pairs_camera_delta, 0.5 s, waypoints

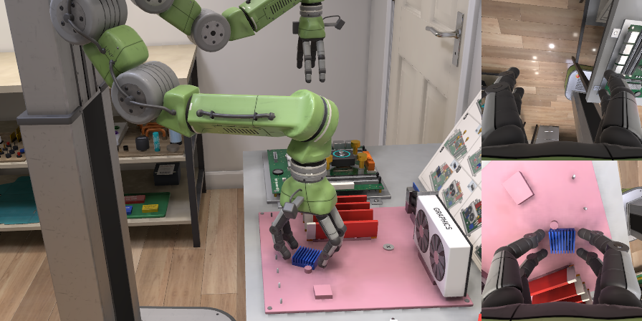R 120 161 1018, 4 91 41, -90 -15 42, 50, tips 18 -33 147, 18 33 147, -18 33 147, -18 -33 147. L 192 -247 1568, 4 91 41, 6 40 -91, 126, tips 18 74 147, 18 -74 147, -18 -74 147, -18 74 147. Base. Camera 588, -4 -91 -41

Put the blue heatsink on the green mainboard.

R: position x=+0 y=+2 z=+1 rotation rx=+0.0 ry=+0.1 rz=-0.1 grip=-7 thumb thumb_x=+0 thumb_y=+4 thumb_z=+0 index index_x=+0 index_y=-4 index_z=+0 middle middle_x=+0 middle_y=-5 middle_z=+0 ring ring_x=+0 ring_y=+4 ring_z=+0 | L: position x=+0 y=+0 z=+0 rotation rx=-0.1 ry=+0.0 rz=+0.0 | base forward=+0 left=+0 turn_left=+0.0
